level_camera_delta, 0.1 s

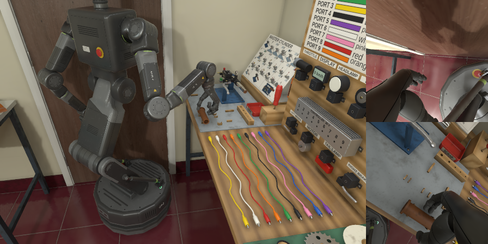R 105 599 1059, -45 89 -7, 88 46 14, 48, tips 15 16 124, 24 78 126, 6 78 125, -10 40 66, -21 39 60. L -604 953 1264, 38 83 -41, 71 -54 -45, 96, tips 15 12 123, 21 -106 124, 4 -106 125, -13 -107 122, -28 -104 102. Base. Camera 1484, 0 54 84, 100 0 0

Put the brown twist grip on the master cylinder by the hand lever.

R501503500500500500499t500500500i500499499m500500500r500500500l500499500 L500500500i500500500m500500500 B500500500
